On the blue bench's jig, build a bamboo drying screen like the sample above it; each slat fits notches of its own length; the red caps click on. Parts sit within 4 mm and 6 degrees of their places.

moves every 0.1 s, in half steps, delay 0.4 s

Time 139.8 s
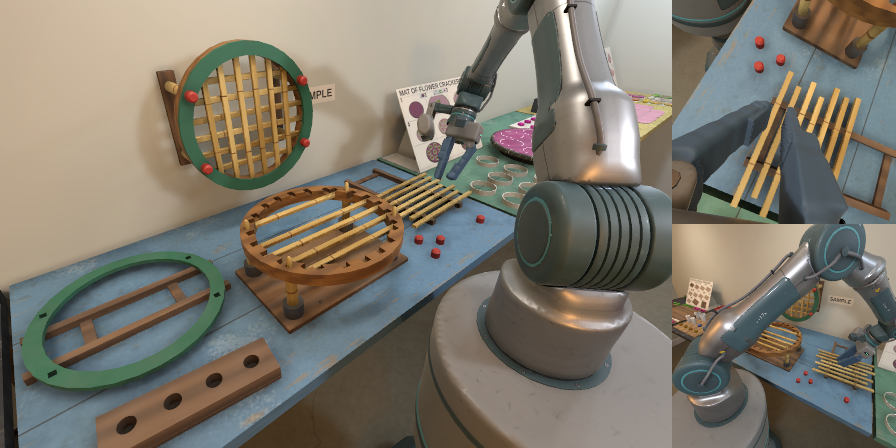C533 R569601464467586462425500566018e581491410

R500504497
hold
hold
hold
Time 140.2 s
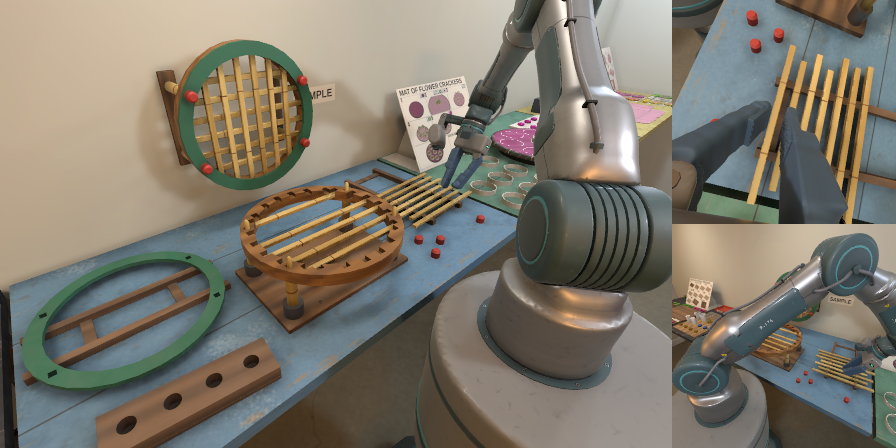C533 R575609468463586465432500573018e587497414

hold
R497496494
hold
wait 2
R494510495500502500500
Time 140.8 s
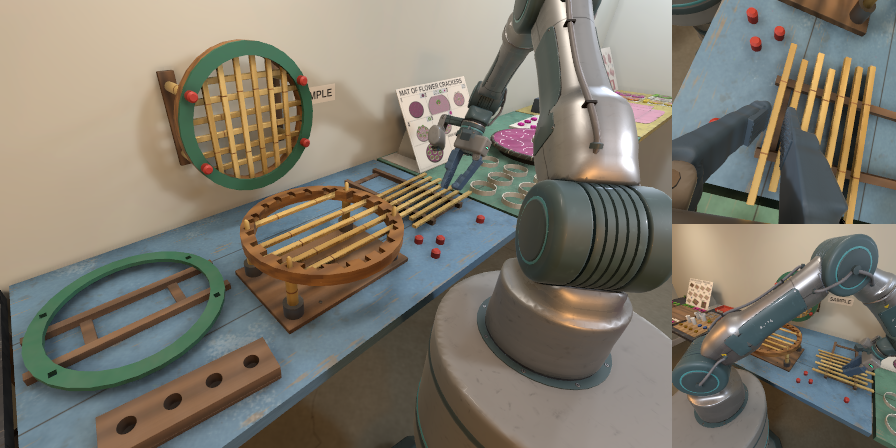C533 R575610468464587466431500573018e587497415

R491524489
R491540489
R494548492
R497542494
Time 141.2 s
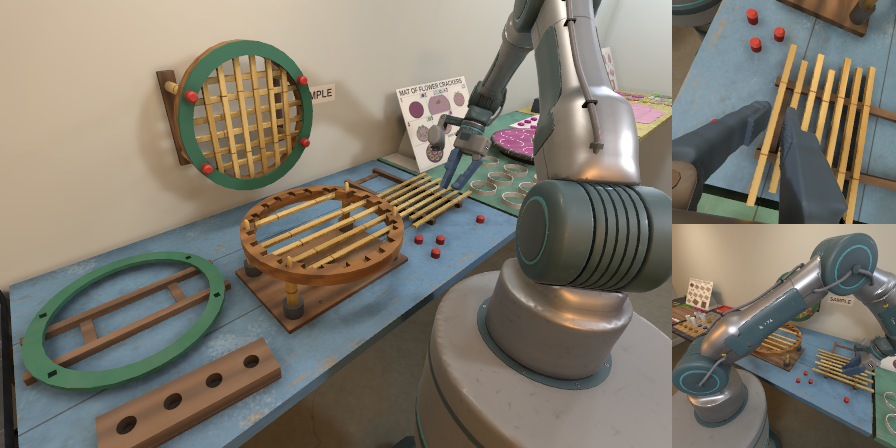C533 R575610468464587466432500573018e587497414

R498526496
R504514493
R507510490
R505512491
